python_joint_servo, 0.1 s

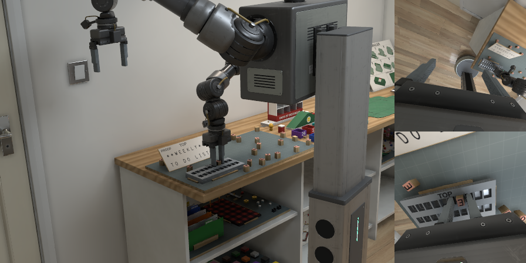R joints 71 10 -113 92 -65 -20 1, 425 -85 45, 0 0 -100, -18 -98 0, 30. L joints 130 27 -127 89 -75 35 145, 564 289 471, 0 0 -100, 0 -100 0, 110. Torso joints 882. Base. Camera -715 1408 750, 61 -74 -30, -78 -63 -4
right.servo_j([1.235, 0.172, -1.965, 1.603, -1.130, -0.343, 0.026])
right.gripper.move(0.030)
left.servo_j([2.268, 0.477, -2.215, 1.553, -1.305, 0.613, 2.528])
left.gripper.move(0.110)
torso.move(0.882)
base.move(0.000, 0.000, 0.000)

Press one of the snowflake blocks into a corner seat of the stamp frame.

right.servo_j([1.236, 0.173, -1.964, 1.607, -1.130, -0.346, 0.029])
left.servo_j([2.269, 0.477, -2.215, 1.555, -1.305, 0.612, 2.529])
